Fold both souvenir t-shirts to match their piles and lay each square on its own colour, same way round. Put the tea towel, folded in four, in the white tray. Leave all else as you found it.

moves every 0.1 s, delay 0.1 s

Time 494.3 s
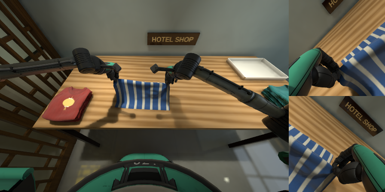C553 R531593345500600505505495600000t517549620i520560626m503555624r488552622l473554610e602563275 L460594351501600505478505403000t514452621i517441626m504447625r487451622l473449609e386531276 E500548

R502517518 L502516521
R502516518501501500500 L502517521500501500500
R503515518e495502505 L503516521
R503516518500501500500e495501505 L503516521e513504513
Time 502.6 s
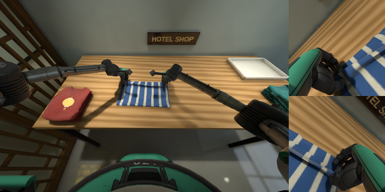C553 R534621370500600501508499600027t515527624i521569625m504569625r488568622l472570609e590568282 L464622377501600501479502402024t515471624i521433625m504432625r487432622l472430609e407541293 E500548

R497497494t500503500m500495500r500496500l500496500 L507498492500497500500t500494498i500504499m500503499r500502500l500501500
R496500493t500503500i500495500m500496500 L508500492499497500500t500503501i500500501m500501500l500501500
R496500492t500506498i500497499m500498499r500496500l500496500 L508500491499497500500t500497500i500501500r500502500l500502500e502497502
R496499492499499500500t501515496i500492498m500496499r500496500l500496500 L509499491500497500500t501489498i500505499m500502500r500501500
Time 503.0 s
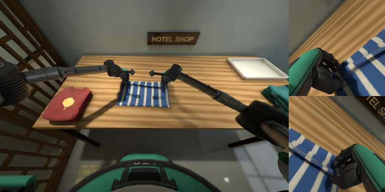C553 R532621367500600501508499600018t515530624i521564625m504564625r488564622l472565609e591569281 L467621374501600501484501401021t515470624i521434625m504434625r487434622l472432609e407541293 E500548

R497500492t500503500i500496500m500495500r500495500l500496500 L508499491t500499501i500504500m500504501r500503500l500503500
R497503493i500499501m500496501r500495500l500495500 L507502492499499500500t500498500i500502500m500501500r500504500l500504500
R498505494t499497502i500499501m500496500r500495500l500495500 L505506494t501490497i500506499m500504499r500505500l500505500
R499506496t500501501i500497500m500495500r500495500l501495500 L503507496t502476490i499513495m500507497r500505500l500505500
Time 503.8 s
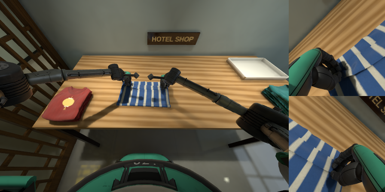C553 R531623363500600500507500600000t515538624i521555625m504552625r487550622l472553609e591570280 L471624370501600500486500401000t516456621i521442624m504441623r487443622l472441609e408542294 E500548

Rt500504500i500495500m500495500l500496500 Lt500497499i500505499m500501500r500501500l500501500
Rt500504500i500495500m500496500 Lt500500501i500503500m500500501r500502500l500502500
Rt500505500i500495499m500497500 Lt499501501
Rt500506500i500495499 Lt499503502i500501500
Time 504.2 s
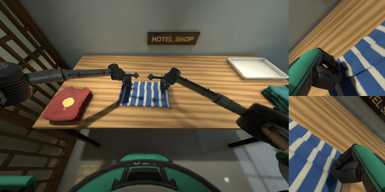C553 R531623363500600500507500600000t515541625i521551626m504548626r487547622l472549609e591570280 L471624370501600500486500401001t516458622i521443625m504440624r487444622l472442609e408542294 E500548

Rt500507499 Lt499503501r500502500l501502500
Rt501510496i499493498m501497498
Rt502521492i498487495m501494497 Lt500502500
R500500500t503532486i498482492m501491495 Lt500502501m500500501
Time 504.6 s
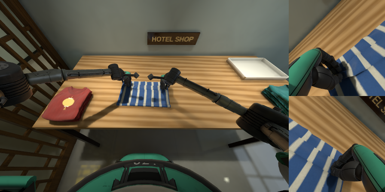C553 R531623363500600500507500600000t515542625i521550626m504547626r487547622l472549609e591570280 L471624370501600500486500401004t515461623i521443625m504441624r487446622l473444610e408542294 E500548

Rt504534484i498480491m501491495 Lt500502501i500499501
Lt500506501i500495501m500498501r500492500l500495499
Rt505532484i498479490
Ll500494500
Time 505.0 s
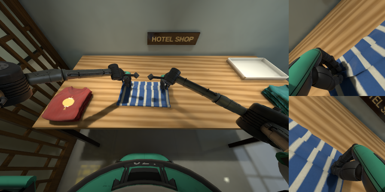C553 R531623364500600500507500600000t516544625i522551626m508547626r487547622l472549609e591570280 L471624370501600500486500401011t515466624i521440626m504439626r487440622l473441609e408542294 E500548

Lt500502500l500495501
hold
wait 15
R500498499t503531485i496481491r500501500 Lt500496501i500504500m500504500r500504500l500504500
R500496499501501500500t501522490i497486494m497495496r500502500l500501500 Lt500497499i500503499m500502499r500507500l500507500
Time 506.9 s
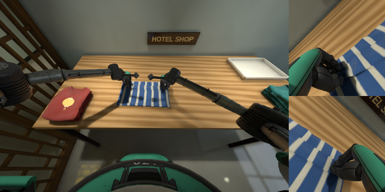C553 R531623363500600500507500600000t516544625i522550626m508547626r487547622l472549609e591570280 L471624370501600500486500401014t515467624i521439626m504439626r487438622l473436610e408542294 E500548

R501496499t500503497i498499498m497503498r500507500l500506500 Lt501489497i500507498m500504498r500507500l500507500
R501497499t499498500i499500500m498504500r500504500l500504500 Lt500496500i500505500m500505500r500503500
R501499499t500492500i501505500m499508501r500507500l500508500 Li500503501m500504501r500506500l500506499
R501500499t500488500i500510500m500511500r500507499l500508500 Lt499500502i500503501m500504501r500506500l500506499
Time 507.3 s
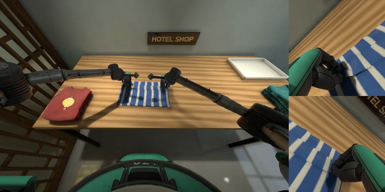C553 R531622363500600501508499600000t515543624i521553626m505550625r487552622l472553609e592570279 L471624370501600500486500401001t516461624i521445625m504444625r487445622l473444610e408542294 E500548

R501500499t500484500i500513500m500514500r500512500l500512500 Lt500496500i500506500m500506500r500506500l500506500
Rt500486500i500514499m500512500r500515500l500513500 Lt500494500i500507499m500506500r500504499l500504500
Ri500509499m500510501l500511500 Lt500492499i500508498m500507499
Lt500490497m501504498
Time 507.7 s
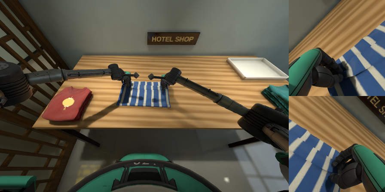C553 R531622363500600501508499600025t515526625i521567626m504566625r487566622l472568609e592570279 L471624370501600500486500401000t515462626i522447626m503448627r487452622l472451609e408542294 E500548

Rm500503500 Lt501480493i498511496m501507496
Lt502472489i498515494m501509495
L500499502t502472489i498516494
L501499505501500501500
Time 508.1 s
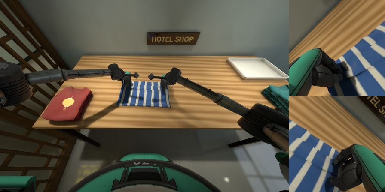C553 R531622363500600501508499600031t515524624i521569626m504570625r487570621l472572609e592570279 L471624370501600500486500401000t516461626i522448626m503448627r487453621l472451609e408542294 E500548

R500500499 L501498507t502472489m502510495
L501498508501499500500
R500501499499499500500 L500499509
L500500508
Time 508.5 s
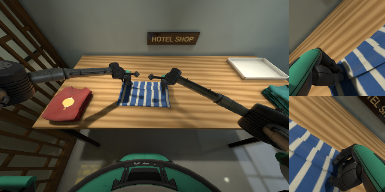C553 R531622363500600501508499600031t515524624i521569626m504570625r487570621l472572609e592570279 L471623374500600502486502401000t516462626i522449626m503448627r487453621l472451609e410542295 E500548

R500501500 L500499509
R500501500 L501500509
R500502500 L501501509
R500502500 L500501508
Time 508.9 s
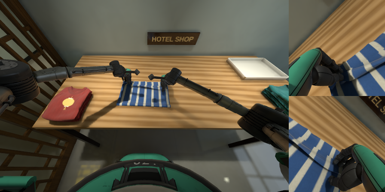C553 R531623363500600500507500600031t515524624i521569626m504570625r487570621l472572609e592570279 L471623377500600501486501401000t516462626i522449626m503448627r487453621l472451609e413543296 E500548

L501501506
R500501500 L501500504
hold
hold
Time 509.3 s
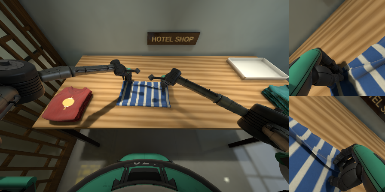C553 R532624363500600500507500600031t515524624i521569626m504570625r487570621l472572609e592570279 L471624380500600501486501401000t516463626i522450626m504449627r487453621l472451609e414543297 E500548

hold
hold
hold
R500500499
R500501499
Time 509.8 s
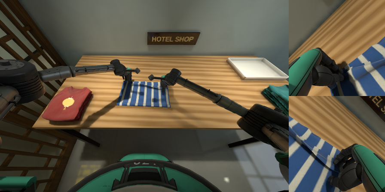C553 R531624363500600500507500600031t515524624i521569626m504570625r487570621l472572609e592570279 L471623380500600502486502401000t516463627i522450625m504449627r487453621l472451609e414543297 E500548

R500502500
R500502500
R500502500
R500502500t500498500i500502500m500502500r500502500l500502500
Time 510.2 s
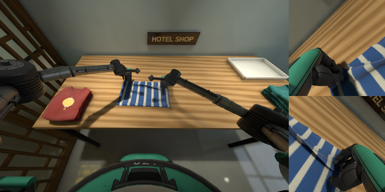C553 R532625363500600500507500600031t515524624i521569626m504570625r487570621l472572609e592571279 L471624380500600502487502401000t516463626i522450625m504449626r487453621l472451609e414543297 E500548

R500502501i500503500
R500502502r500502500
R500502502t500497500i500505500m500505500r500503500l501503500
R500502503r500502500
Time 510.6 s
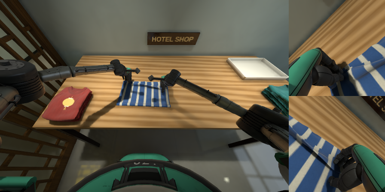C553 R531625363500600500507500600034t515522624i521571625m504571625r487573622l472574609e591571279 L471623380500600502487502401000t516463626i522450625m504449626r487453621l472451609e414543297 E500548

R501502503t500494500i500508500m499508501r500504500l500504500
R501502503t501496500i500506500r500502500l500502500
R501502503t501493500i500509500m499509501r500505500l500504500
R501502503t501494500m500507501r500503500
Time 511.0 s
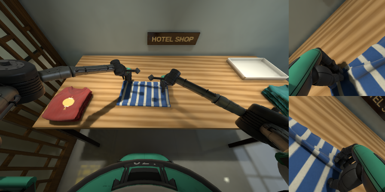C553 R531625365500600500507500600044t515518624i521577625m503577625r487577622l473578609e591571280 L471623380500600502487502401000t516463626i522450625m504449626r487453621l472451609e414543297 E500548

R501502503t501491500i500509500m500510501r500505500l500505500
R501501502r500503500
R501502502t500492500i500507500m500509500r500504500l500504500
R501502503t500496500m500508500r500504500l500503500
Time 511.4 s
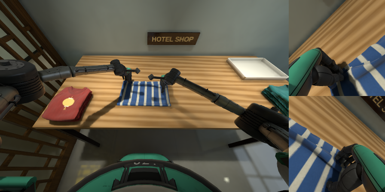C553 R532625366500600501507499600061t516509624i521586625m504584625r487581622l472584609e590571280 L471623380500600502487502401000t516463626i522450625m504449626r487453621l472451609e414543297 E500548

R501502503t499499500i500500501m501508500r500504500
R501502503t499498500i500500501m501509500r500505500l501502500
R500502502i500499500
R500502502t500497500i500502499m500507500r500504500l500505499
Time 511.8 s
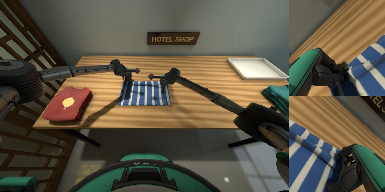C553 R532625367500600501507499600068t515506624i521587626m504592625r487587622l473587609e590571281 L471623380500600502487502401000t516463626i522450625m504449626r487453621l472451609e414543297 E500548

R501502503i500503499
R501502503i500503500m500503501r500502500
Ri500502500m500501501
Rt500499500m500500501l500501500
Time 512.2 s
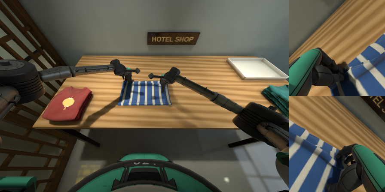C553 R532625368500600501507499600072t515505624i521590625m504593625r487590622l472591608e589571281 L471623380500600502487502401000t516463626i522450625m504449626r487453621l472451609e414543297 E500548

Rm499500501
Ri500499500m499499501
Rm499499501
Rm500498501
hold
Rm500497500 L500498501
Rm500497500 L499496501500501500500
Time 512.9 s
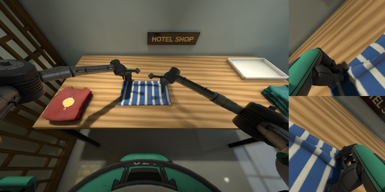C553 R532625368500600501507499600072t515504624i521589625m504592626r487590622l472592608e589571281 L471623380500600502487502401000t516463626i522450625m504449626r487453621l472451609e414543297 E500548

Rm500496500 L499493502
L499491503
L499490503e499492501
Rm500497500 L498490503
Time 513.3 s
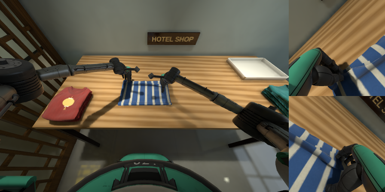C553 R532625368500600501507499600071t515504624i521589625m504591625r487590622l472592608e589571281 L471620381500600502486502401000t516463627i522451625m504450626r487453621l472451609e414541297 E500548

L499490503
Rm500496500 L499490503
L499492503
Rm500497501 L499494502
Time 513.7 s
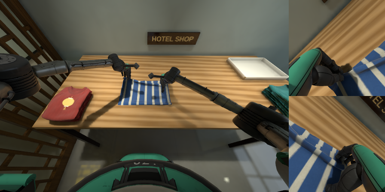C553 R532625368500600501507499600070t515504624i521589625m504589625r487590622l472592608e589571281 L471616382500600502486502401000t516464627i522451625m504450626r487453621l472451609e413539297 E500548

hold
hold
hold
hold
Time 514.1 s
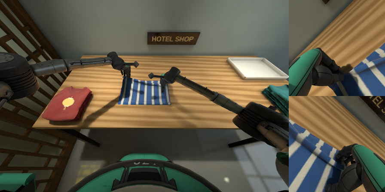C553 R532625368500600501507499600070t515504624i521589625m504589625r487590622l472592608e589571281 L470615382500600502486502401000t516463627i522451625m504450626r487453621l472451609e413539297 E500548

Rm500499500
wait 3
L499499501
L498498501
Rm500499500 L496497501
L495497501
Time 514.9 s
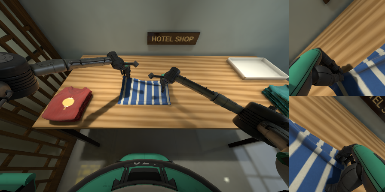C553 R532625368500600501507499600070t515504624i521589625m504589625r487590622l472592608e589571281 L469615383500600502486502401000t516463627i522451625m504450626r487453621l472451609e413538297 E500548

L496497501
Rm500500501 L497497501
hold
hold
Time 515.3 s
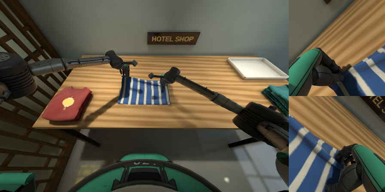C553 R532625368500600501507499600070t515504624i521589625m504589625r487590622l472592608e589571281 L468614383500600502486502401000t516463627i522451625m504450626r487453621l472451609e412538297 E500548

R501503499
hold
Rm499500500 L499500500
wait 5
Rm499501501 L499502501
L499505502
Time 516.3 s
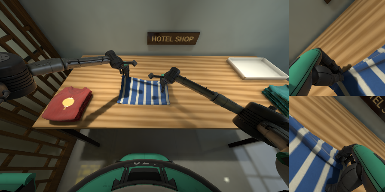C553 R531625368500600501507499600070t515504624i521589625m504589625r487590622l472592608e589571281 L468614383500600502486502401000t516463627i522451625m504450626r487453621l472451609e412538297 E500548

Ri500500501 L500508503
L500510503
L500512502
Ri500500499 L500512501
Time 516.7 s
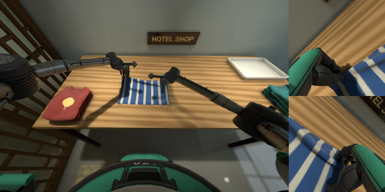C553 R531625368500600501507499600070t515504624i521589626m504589625r487590622l472592608e589571281 L468617384500600502486502401000t516463627i522451625m504450626r487453621l472451609e414541297 E500548

L500512501
Rm500501500 L501512501
L501509500
L501506500
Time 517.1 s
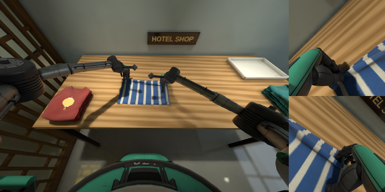C553 R532625368500600501507499600070t515504624i521589625m504589625r487590622l472592608e589571281 L468622384500600502486502401000t516463627i522451625m504450626r487453621l472451609e415543297 E500548

L501504500
hold
hold
Rm500500501
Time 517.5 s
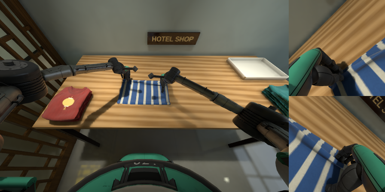C553 R532625368500600501507499600070t515504624i521589625m504589625r487590622l472592608e589571281 L468624384500600502486502401000t516463627i522451625m504450626r487453621l472451609e416544297 E500548

hold
L500500501t501477492i498508497m501504497r500498501l500497500
L500500502t500486496i499503499m501502498r500497500
L500500503t499499498i499493501m500494499r500493500l502494500
L500500503t499495498i500498500m500499500r500496500l500496500
L501500503t499499497i500490500m500494499r500492500l500494500
